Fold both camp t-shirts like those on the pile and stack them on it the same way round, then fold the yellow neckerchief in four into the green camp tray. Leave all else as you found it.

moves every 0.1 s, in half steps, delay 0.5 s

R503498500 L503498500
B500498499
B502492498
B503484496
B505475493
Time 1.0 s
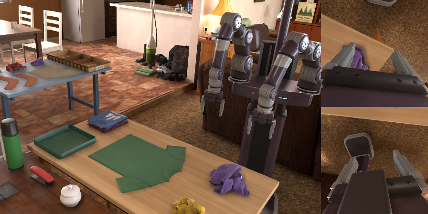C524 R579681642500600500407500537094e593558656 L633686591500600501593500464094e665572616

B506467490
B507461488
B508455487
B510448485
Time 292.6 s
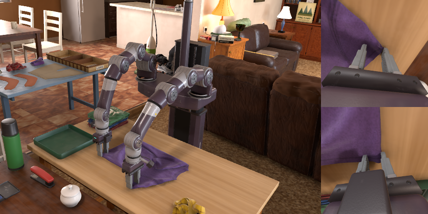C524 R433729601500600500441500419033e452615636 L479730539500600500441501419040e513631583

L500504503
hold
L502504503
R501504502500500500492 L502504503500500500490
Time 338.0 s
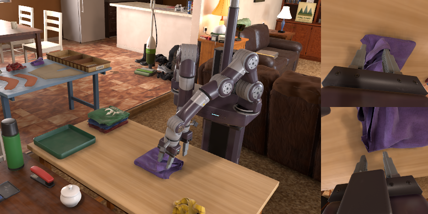C524 R535713585500600500423500564043e536587592 L514713559483598512421479557042e574618579

hold
hold
hold
hold
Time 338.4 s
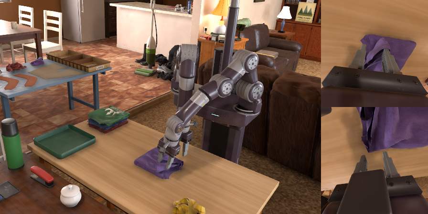C524 R535713585500600500423500564043e536587592 L514714559483598513421479557042e574618579

R500496503 L509496496500496500500
R498494504 L517494490500492500500
R498494507e500498503 L519492488500490500500e505482494
R498492507e500498503 L516490491502490499500e500480493
R495492506e500496503 L509488496500492497500e499484496
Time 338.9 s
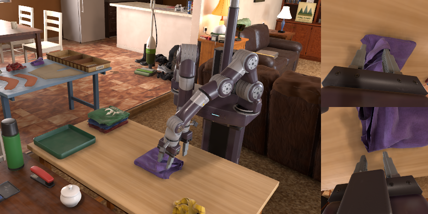C524 R535713585500600500423500564043e536587592 L514714559483598513421479557042e574618579

R495492506 L506484498499494496500
R496490508 L504478499499494496500
R494488509 L503474500
R494486509 L503468500498496497500
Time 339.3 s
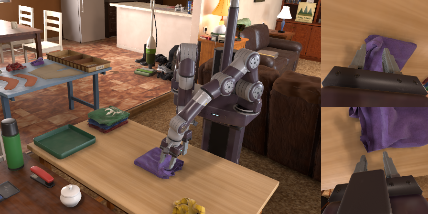C524 R534712586500600500423500564043e535586592 L517712557482598512417479552042e576615579

R496486508 L504468502498494497500
L501478502
R500496503
hold
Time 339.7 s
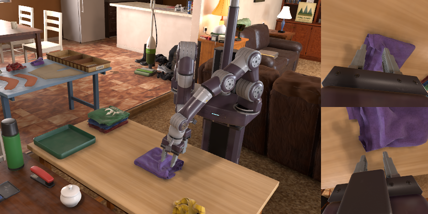C524 R533710587500600500423500564043e534584593 L518709556484598511415481548042e576612578

L501500502
B500500499
B500500493
B500500482
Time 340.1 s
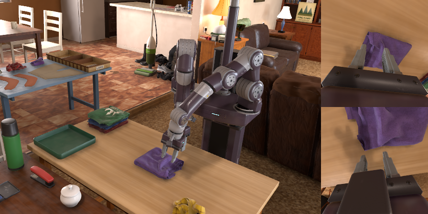C524 R532708588500600500423500564043e533582595 L519703556485598509413482546042e577608580

B500500469
B500500457
B500500446
B500500437
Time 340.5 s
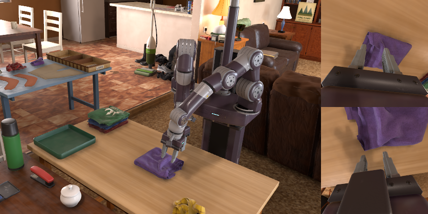C524 R532708588500600500423500564043e533582595 L518704556485598510413483546042e577608579

B500500431
B500500427
B500500426
B500500426
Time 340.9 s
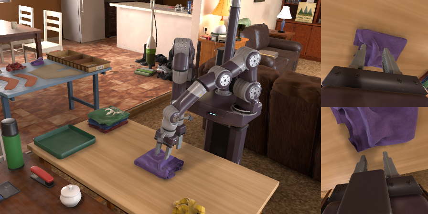C524 R526708594500600500430500572043e529582600 L510704564487598511419483555042e571608580

B500500430
B500500436
B500500444
B500500454
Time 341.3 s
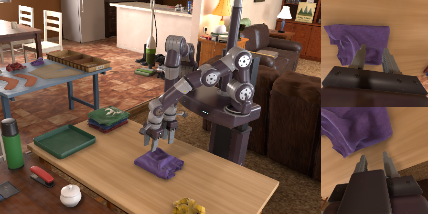C524 R517708608500600500447500585043e522582612 L495704582489598514432483572042e559608585

B500500465
B500500478
hold
hold
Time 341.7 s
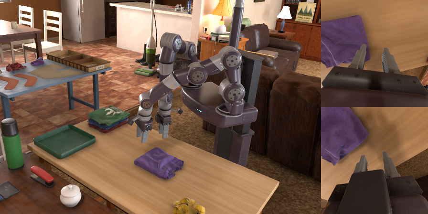C524 R512708624500600500468500595043e516582629 L483704603493598516450483585042e545608593

hold
R497504489498488499500 L501508484496492499500 B500500500
R492510479498476499500e498506493 L501516469493484496500e481496494
R491510476499476497500e502508494 L500516466493482496500e477492493
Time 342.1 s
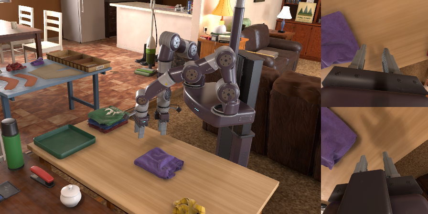C524 R510708629500600500475500597043e516582634 L481704611494598516456483588042e542608596

R494508479497480497500e499506496 L501512471495486496500e483496495
R497508482497480497500e499508497 L501510475495488496500e487498496
R500506487499482496500e496508499 L503508484e490500497
Re483504482 L502500494498496499500
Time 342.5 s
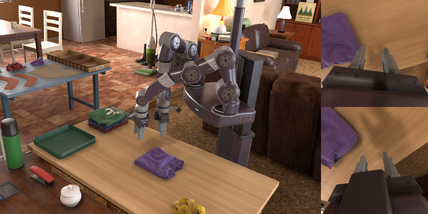C524 R510709628500600500469500595043e515582633 L481705608494599514453485587042e542609596

Re483502482 L502498501
Re484500483
R500500500e484500483 L502500501
R499502496500494500500 L502504492498496499500
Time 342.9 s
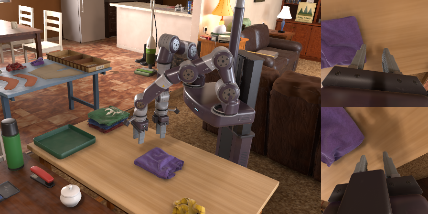C524 R508710623500600498457502590043e515585632 L481708602496599510443490582042e537608594

R499506491499488497500 L501508484496492499500
R499506491499484497500 L500508479494490498500e485498495
R495506488500482500500e497504497 L501510477495488496500e483496495
R491508482500478500500 L501514471493484496500
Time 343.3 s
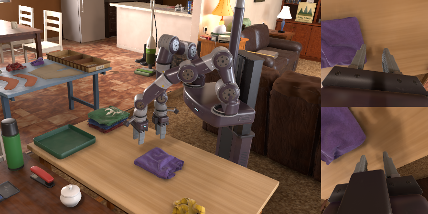C524 R507711622500600498454502589043e515585632 L481708602496599510442490581042e537608594

R488510479500474500503 L501518463491482495503
R487510475498472499500 L502518461491480495500
R487512475498472499500 L502520461491480495500
R489512476496470499500 L502518461491480495500
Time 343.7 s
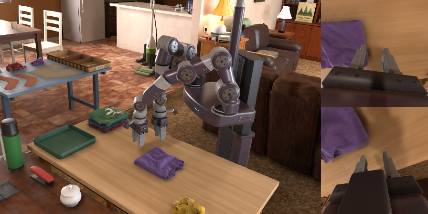C524 R506712620502600498446503584043e513586630 L481710598498600507437493578042e536608593

R490508478496474499500 L502516467493482496500
R493504487498486499500 L501508482
hold
R502498501
